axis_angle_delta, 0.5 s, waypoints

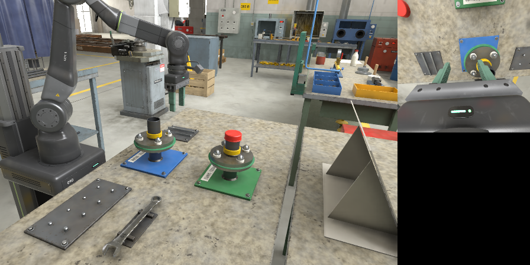R 472 202 213, 0 0 -100, 1 -100 0, 66. Base. Camera 910 -653 523, -35 85 -40, 92 39 3

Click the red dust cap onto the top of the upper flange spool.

position: 10.9 15.5 -7.2; rotation: 0.87 -0.50 0.02 0.3
base: 0.0 0.0 0.0
